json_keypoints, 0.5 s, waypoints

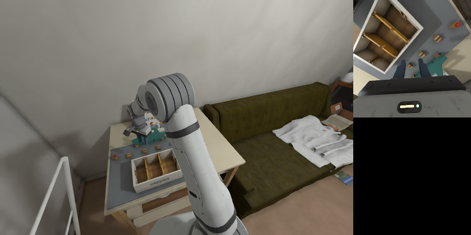R 546 238 199, 0 0 -100, 57 82 0, 34. Base. Camera 8 134 782, 77 -14 -62, -18 -98 0
{"arm": {"points": [546.4, 237.6, 318.6, 530.6, 215.7, 198.6, 561.5, 260.1, 198.6]}, "base": [0.0, 0.0, 0.000]}

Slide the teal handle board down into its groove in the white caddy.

{"arm": {"points": [651.7, 242.5, 327.7, 626.7, 233.7, 207.6, 677.8, 251.1, 207.8]}}
